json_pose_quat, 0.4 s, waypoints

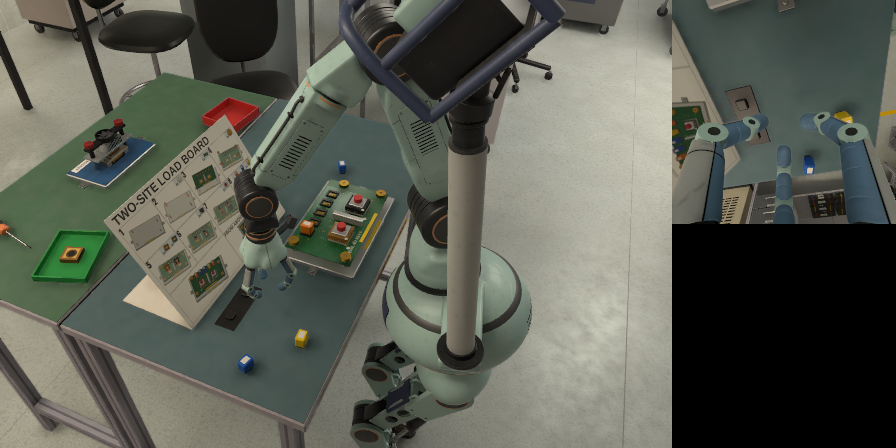R 312 135 99, 0 -1 -100, -60 80 -1, 42, tips 0 -29 147, 25 15 147, -25 14 147. Base. Camera 11 847 987, 15 -71 -68, -98 -22 1
{"arm": {"position": [0.312, 0.135, 0.099], "rotation": [0.002, 0.314, -0.949, 0.006], "gripper": 0.042, "thumb": [0.000, -0.029, 0.147], "index": [0.025, 0.015, 0.147], "middle": [-0.025, 0.014, 0.147]}, "base": [0.000, 0.000, 0.000]}

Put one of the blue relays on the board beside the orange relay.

{"arm": {"position": [0.326, 0.270, 0.081], "rotation": [-0.002, 0.523, -0.852, 0.000], "index": [0.024, 0.014, 0.146], "middle": [-0.025, 0.015, 0.146]}}
